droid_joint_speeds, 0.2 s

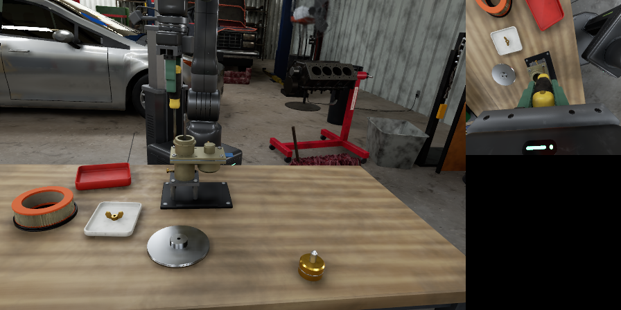R joints 48 11 82 0 87 98, 276 -335 288, 1 0 -100, -56 83 -1, 32. Torso joints 386. Base. Camera 863 -846 439, -56 73 -39, 77 63 7

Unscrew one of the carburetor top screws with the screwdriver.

[0.00, 0.02, -0.02, 0.01, 0.00, -2.13, 0.80, 0.000, 0.000, 0.000, 0.00]
